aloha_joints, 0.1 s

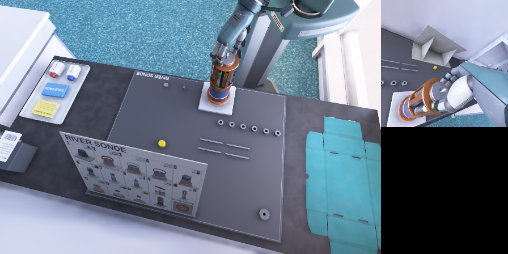R joints 68 -1 132 11 0, 243 -403 277, 1 -2 -100, 38 -92 2, 48, tips 15 13 125, 24 76 126, 6 77 125. Torso joints 612. Base. Camera 621 -610 732, -35 7 -93, 25 97 -2
[1.180, -0.018, 2.298, 0.197, 0.001, 0.50, 0.015, 0.013, 0.125, 0.024, 0.076, 0.126, 0.006, 0.077, 0.125, 0.612, 0.000, 0.000, 0.000]

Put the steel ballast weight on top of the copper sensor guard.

[1.180, -0.039, 2.286, 0.229, 0.000, 0.61, 0.015, 0.006, 0.125, 0.024, 0.084, 0.126, 0.006, 0.084, 0.125, 0.612, 0.000, 0.000, 0.000]
